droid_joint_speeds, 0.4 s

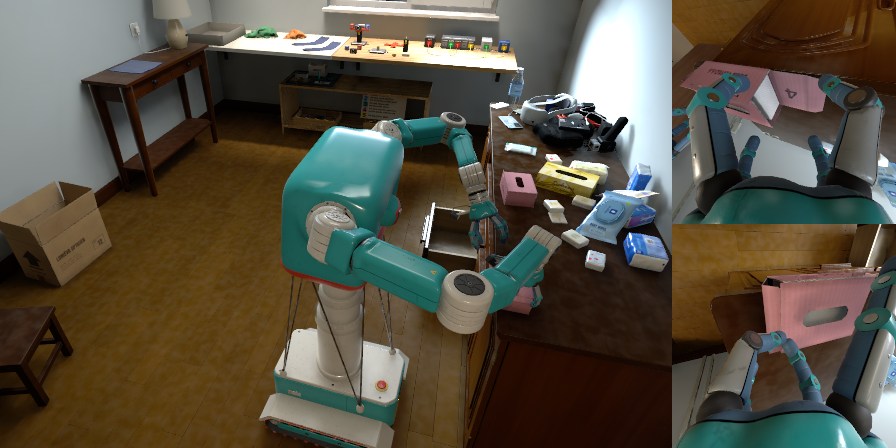R joints 85 41 -72 88 98 -70 16, 508 -57 102, -1 35 -93, 70 67 25, 0, tips 0 -6 122, 98 0 106, 0 6 123, -58 0 123. L joints 62 68 -65 132 55 -55 34, 442 164 80, 44 -41 -80, -50 63 -60, 94, tips 0 54 123, 54 0 123, 0 -54 123, -54 0 123. Torso joints 317. Base. Camera 299 -1032 924, -24 78 -58, 96 29 0

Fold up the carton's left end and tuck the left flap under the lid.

[0.00, 0.00, 0.00, 0.00, 0.00, 0.00, 0.00, 1.00, 0.000, 0.000, 0.000, 0.000, 0.000, 0.000, 0.000, 0.000, 0.000, 0.000, 0.000, 0.000, -0.92, 0.29, 0.27, 0.16, -1.19, 0.89, 0.23, 0.25, 0.000, 0.000, 0.000, 0.000, 0.000, 0.000, 0.000, 0.000, 0.000, 0.000, 0.000, 0.000, 0.001, 0.000, 0.000, 0.000]
